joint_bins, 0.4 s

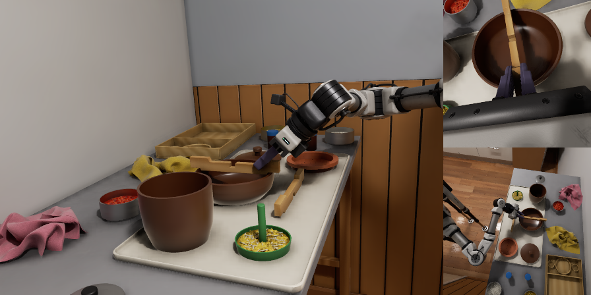R joints 20 78 -84 128 -144 94 77, 670 321 91, 69 27 -67, 37 -93 1, 13. Torso joints 565. Camera 92 984 375, 71 -66 -26, -69 -71 -8

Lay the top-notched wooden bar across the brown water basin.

129 127 127 128 127 127 128 0 128
